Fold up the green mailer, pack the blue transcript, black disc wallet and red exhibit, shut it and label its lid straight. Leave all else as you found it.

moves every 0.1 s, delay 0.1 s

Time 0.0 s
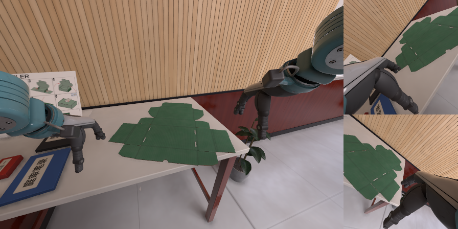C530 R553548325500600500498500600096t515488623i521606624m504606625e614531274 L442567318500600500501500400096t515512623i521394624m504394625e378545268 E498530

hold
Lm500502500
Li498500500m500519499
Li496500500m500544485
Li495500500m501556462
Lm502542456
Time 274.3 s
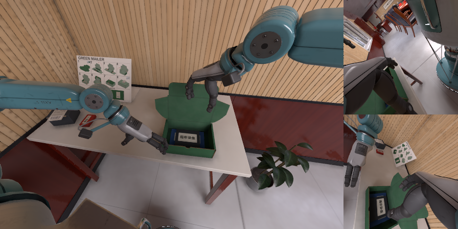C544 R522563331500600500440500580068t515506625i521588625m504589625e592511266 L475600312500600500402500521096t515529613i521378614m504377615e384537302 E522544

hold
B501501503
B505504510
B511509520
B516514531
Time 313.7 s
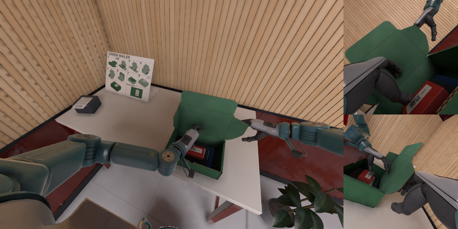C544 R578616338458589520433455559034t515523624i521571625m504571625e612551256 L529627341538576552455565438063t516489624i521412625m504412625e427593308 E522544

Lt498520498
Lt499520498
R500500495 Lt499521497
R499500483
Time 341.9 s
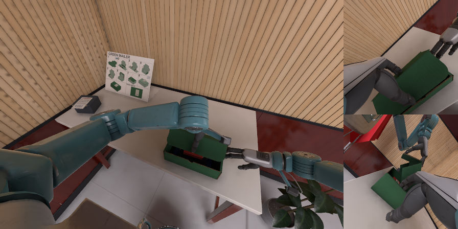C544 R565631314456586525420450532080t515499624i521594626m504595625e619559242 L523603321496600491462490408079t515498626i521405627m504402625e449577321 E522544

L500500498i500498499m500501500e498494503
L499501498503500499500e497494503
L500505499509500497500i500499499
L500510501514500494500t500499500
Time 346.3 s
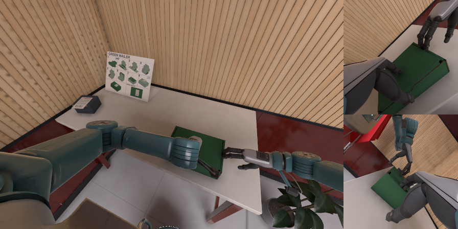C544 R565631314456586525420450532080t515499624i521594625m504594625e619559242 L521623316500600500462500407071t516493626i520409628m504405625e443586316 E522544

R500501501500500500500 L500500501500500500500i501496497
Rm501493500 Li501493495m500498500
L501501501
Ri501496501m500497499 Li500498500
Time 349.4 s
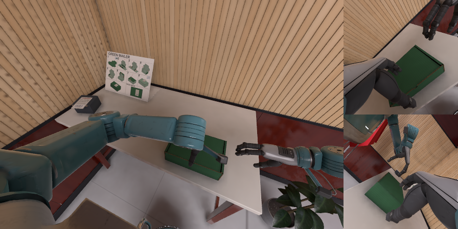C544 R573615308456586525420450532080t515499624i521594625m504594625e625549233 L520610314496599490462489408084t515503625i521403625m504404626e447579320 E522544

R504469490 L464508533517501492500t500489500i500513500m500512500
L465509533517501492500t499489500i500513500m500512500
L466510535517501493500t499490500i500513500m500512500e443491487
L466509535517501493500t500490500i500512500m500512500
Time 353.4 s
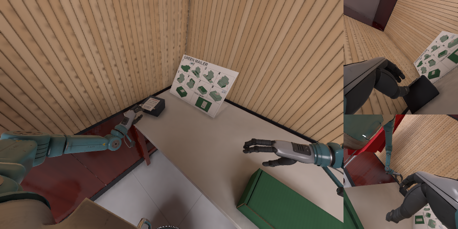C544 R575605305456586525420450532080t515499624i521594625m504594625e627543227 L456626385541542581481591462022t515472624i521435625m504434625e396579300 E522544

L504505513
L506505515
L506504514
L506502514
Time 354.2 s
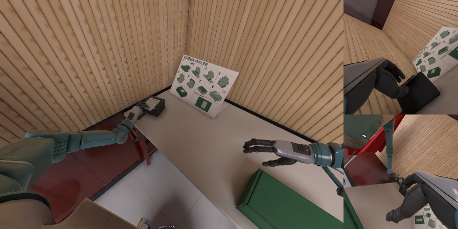C544 R575605305456586525420450532080t515499624i521594625m504594625e627543227 L461628397541542581481591462022t515472624i521435625m504434625e405584305 E522544

L501500503
hold
Lt500498500i500503500m500503500
Lt500495500i500505500m500505500
Li500505500
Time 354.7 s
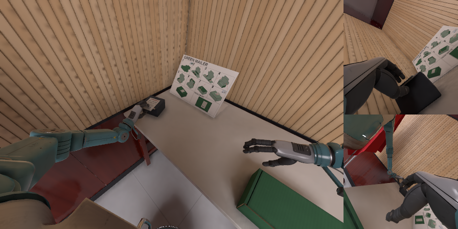C544 R575605305456586525420450532080t515499624i521594625m504594625e627543227 L462628398541542581481591462018t515470624i521437626m504437625e407584306 E522544

Lt500496500i500505500m500505500
Lt500496500i500505500m500505500
Li500506500m500505500
Lt500496500i500506500m500505500
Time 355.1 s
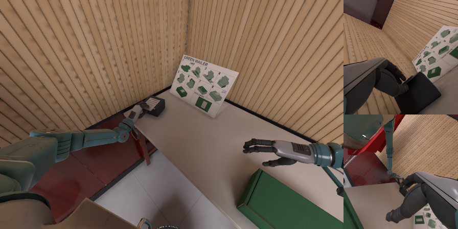C544 R575605305456586525420450532080t515499624i521594625m504594625e627543227 L462628398541542581481591462009t515466624i521442626m504442625e407584306 E522544

Lt500496500i500506500m500505500
Lt500496500i500505500m500505500
Lt500496500i500501499m500504500
Lt500497499i500504498m500501499
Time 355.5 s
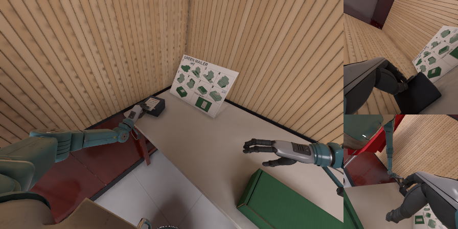C544 R575605305456586525420450532080t515499624i521594625m504594625e627543227 L461628398541542581481591462001t515463625i521447626m504447626e407584306 E522544

Lt501492497i499507497m501502498
Lt501488495i499510496m501504497
hold
hold
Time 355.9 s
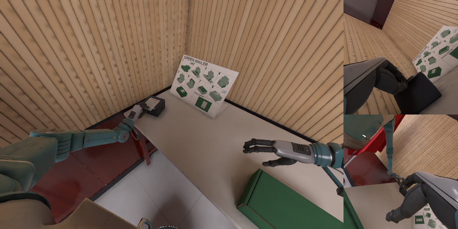C544 R575605305456586525420450532080t515499624i521594625m504594625e627543227 L461628398541542581481591463000t515460624i521448625m504447625e407584306 E522544

L499496499
L499491498
L499488497
L498485496
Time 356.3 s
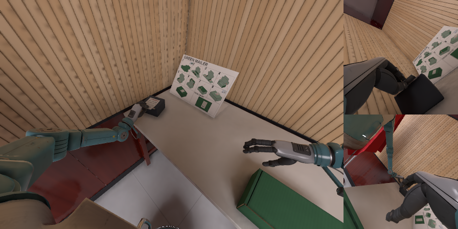C544 R575605305456586525420450532080t515499624i521594625m504594625e627543227 L461625398541542581481591462000t515459623i521449625m505448625e405582305 E522544

L498480496
L498476497
L498473496
L498472496
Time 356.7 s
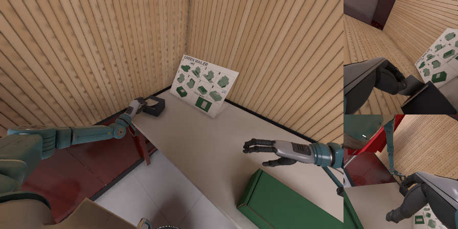C544 R575605305456586525420450532080t515499624i521594625m504594625e627543227 L461617396541542581481591462000t515459623i521449625m505448625e400578304 E522544

L498473496
L498475496
L499484497
hold
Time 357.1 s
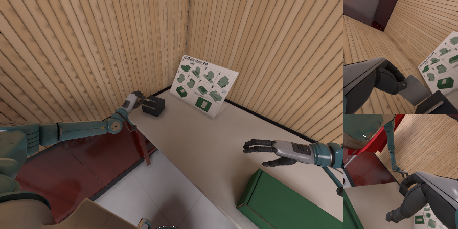C544 R575605305456586525420450532080t515499624i521594625m504594625e627543227 L460605394541542581481591462000t515459623i521449625m505448625e392571303 E522544

hold
hold
R501500507497505496500t500506500i500492500m500494500 L520500490500502500500
R503501514494510493500t500512500i500487500m500488500 L540501479500504500500e508506504
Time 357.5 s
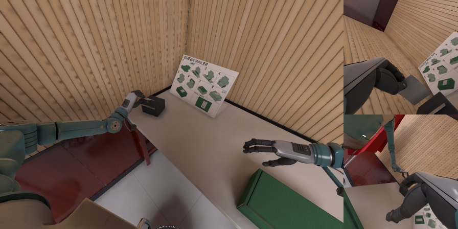C544 R575605306459588525420452536077t515500624i521592625m504593625e627542228 L463605393542542580481591462000t515459623i521449625m505448625e393572303 E522544

R503502518492512491500t500512500i500486500m500488500 L547501474500504500500e511509505
R504502518492512491500t500512500i500487500m500488500 L547500474500504500500e512512504
R503501518493512491500t500511500i500489500m500488500 L547501474500505500500e515514505
R503501517493512491500t500510500i500495500e492482516 L547501474500505500500e517514506
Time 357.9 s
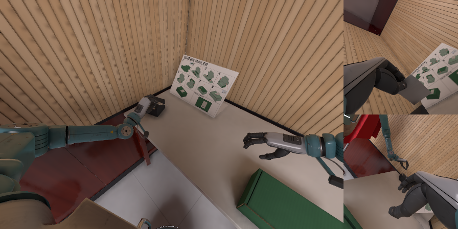C544 R577606313472594520422466552050t515513624i521577625m504579625e625536232 L481606383546542578479591463000t515459623i521449625m505448625e396575304 E522544

R503501517492512491500t500503500i500496500m500496500e490482518 L547500475500505500500
R504502518492512491500t500503500m500498500e487479521 L547501475500505500500
R503502518493512491500t500499500i500501500m500500501 L547501474500505500500
R503502518493512491500t500505499i500498500m500498500 L547501474500505500500
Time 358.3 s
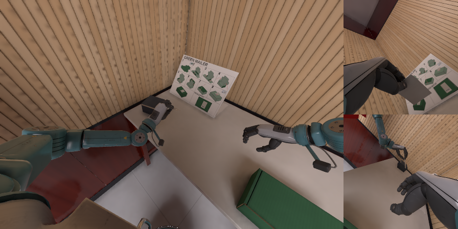C544 R579608320488599512429483569037t515520624i521572625m504572625e621528240 L501606371551542575476591465000t515459623i521449625m505448625e405581306 E522544

R504501518493512491500t500502500i500499500m500499500 L547500474500505500500t502491497m500504498
R504501517493512491500t500505499i500497500m500498499e476481524 L547501474500504500500e530515504
R502501510496508494500t501511498i499493499m500496499e487492513 L547501475500504500500e532513504
Rt500500501i500501500m500501500e496498504 L547500475500505500500e533513502
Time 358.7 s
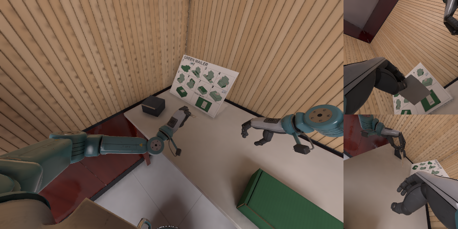C544 R581608327502600503441499581032t515524624i521570625m504571625e611518251 L522606359556542571474591467000t515460623i521449625m504448625e417589307 E522544

R500500500t500497501m500501501 L547500474500505500500e534513500
Rt499494501 L547501474500505500500e536512499
L547501474500505500500e538510497
L544500476500505500500e536508496
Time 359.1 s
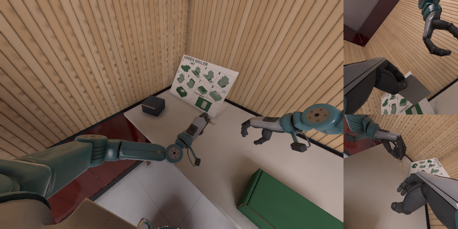C544 R581608327503600503442499581033t515523624i521571625m504571626e610517252 L543606348561542567472591469000t515460623i521449625m504448625e432594307 E522544

L527499485e522504497
L509500495
hold
R500500500
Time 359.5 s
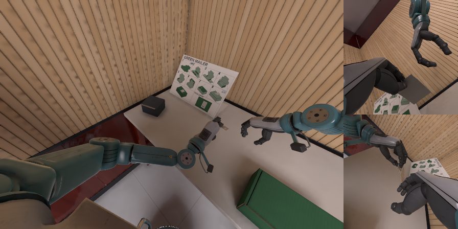C544 R581608327503600503442499581034t515522624i521571625m504571626e610517253 L552606343563542565471591470000t515460623i521449625m504448625e442597306 E522544

hold
hold
hold
R501499499
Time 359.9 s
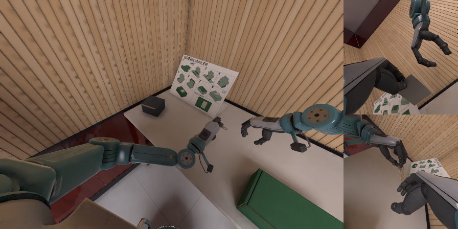C544 R581608327503600503442499581034t515522624i521571625m504571626e610517253 L552606343563542565470591470000t515460623i521449625m504448625e442597306 E522544

hold
hold
hold
B499499500
B496495500
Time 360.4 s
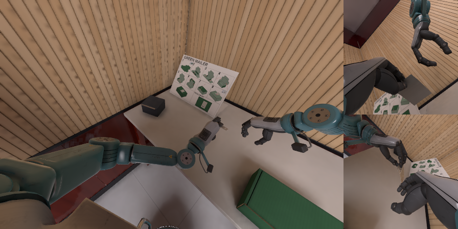C544 R581608327503600503442499581034t515522624i521571625m504571626e610517252 L552606343563542565471591470000t515460623i521449625m504448625e442597306 E522544

L500500499 B491489500
B484481500
B478473499
B472467499
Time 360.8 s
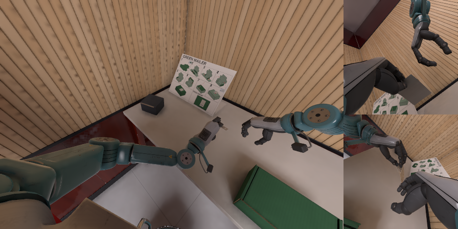C544 R582608327503600503442499581034t515522624i521571625m504571626e612517250 L552607342563542565471591470000t515460623i521449625m504448625e444596304 E522544

B467461500
B464456500
R500500499 B461453500
B459451499
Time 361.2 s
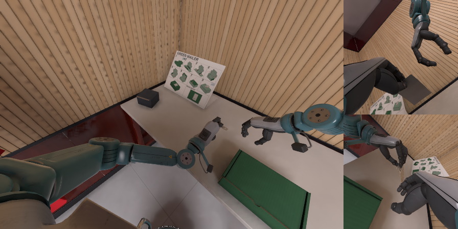C544 R582608327503600503442499581034t515522624i521571625m504571626e612517249 L552607342563542565471591470000t515460623i521449625m504448625e444597303 E522544

B458450499
B459451500
B460452500
B462455499
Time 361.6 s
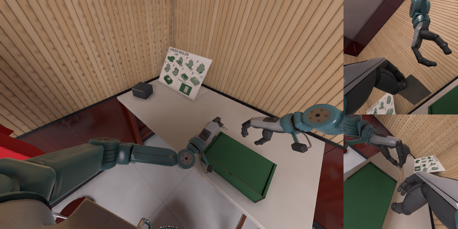C544 R581608327503600503442499581034t515522624i521571625m504571626e612517249 L552606343563542565471591470000t515460623i521449625m504448625e444597303 E522544

B465459499
B470463500
B475469500
Lt503491497i500507498 B481477500
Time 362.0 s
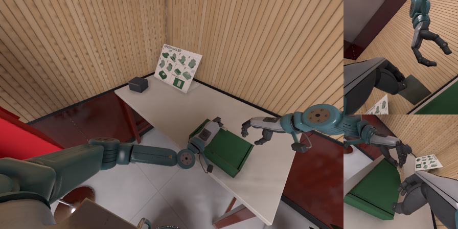C544 R581608327503600503442499581034t515522624i521571625m504571626e611517251 L552606343563542565471591470000t515460623i521449625m504448625e443597305 E522544

B487484500
B493492500
hold
hold
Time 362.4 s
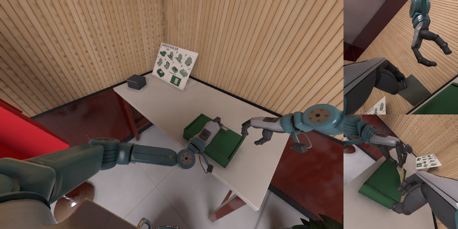C544 R581608327502600503442499581034t515522624i521571625m504571626e610517253 L552606343563542565470591470000t516460623i522449626m504448624e442597307 E522544

hold
hold
hold
L501503499500501500500
